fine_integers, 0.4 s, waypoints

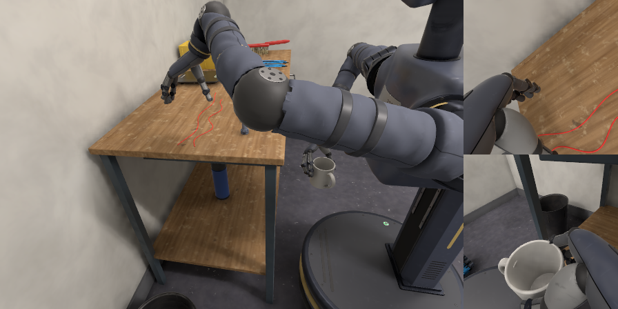R 210 -160 337, -37 64 -67, 87 50 0, 75, tips 15 6 125, 21 101 126, 4 91 125, -13 90 122, -27 91 109. L 626 -21 676, 0 0 -100, -100 0 0, 96, tips 15 12 123, 21 -106 124, 4 -106 125, -13 -107 122, -28 -104 102. Camera 345 621 934, 21 -80 -56, -98 -20 -8
21045,-16004,33662,-11815,-20476,-5249,7537,1547,594,12457,2102,10123,12571,387,9139,12542,-1343,8977,12188,-2688,9100,10853,62555,-2106,67556,22217,-22207,-7,9600,1504,1197,12309,2112,-10565,12424,394,-10618,12530,-1257,-10691,12154,-2817,-10436,10222

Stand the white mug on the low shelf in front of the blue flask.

27320,-19365,28076,-14687,-18937,-6535,6072,1657,3892,11957,2113,9401,12725,386,7865,12434,-1342,8765,12190,-2724,9233,10767,62548,-2139,67531,22216,-22211,-7,9600,1504,1197,12309,2112,-10565,12424,394,-10618,12530,-1257,-10691,12154,-2817,-10437,10223
